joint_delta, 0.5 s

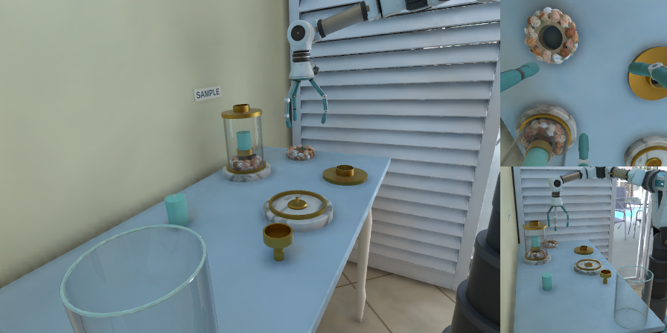R joints 107 49 -122 72 -74 75 54, 612 -337 169, -1 1 -100, -80 59 1, 133, tips 0 -73 199, 63 36 199, -63 36 199. Torso joints 397. Base. Camera 57 547 370, 65 -69 -33, -74 -66 -7

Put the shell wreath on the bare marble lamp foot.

R366442534247532467095501t500500500i501500500m499500500
